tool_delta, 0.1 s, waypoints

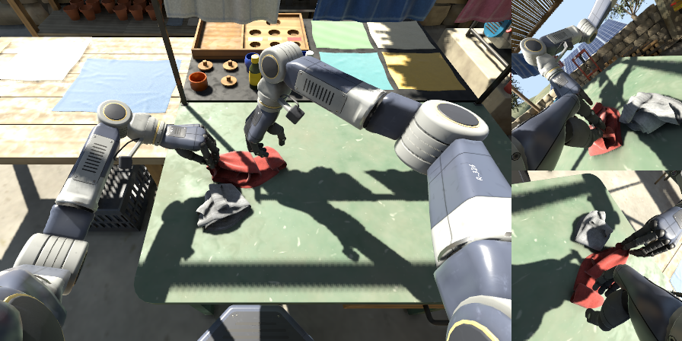R 46 521 441, 42 90 14, -85 44 -29, 36, tips 15 21 124, 21 72 125, 4 72 125, -13 73 121, -27 75 110. L -117 530 395, 43 90 0, -90 43 -1, 0, tips 12 -41 124, 22 -48 125, 9 -53 127, -13 -47 122, -27 -49 110. Base. Head 0 55. Camera 1401, 0 82 57, 100 0 0

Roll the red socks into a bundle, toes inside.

R499504500503500500501t500499500i500500500m500500500r500500500l500500500 L501507503502500501500t508466482i496520490m496514492l500500500 B499500500 E497497
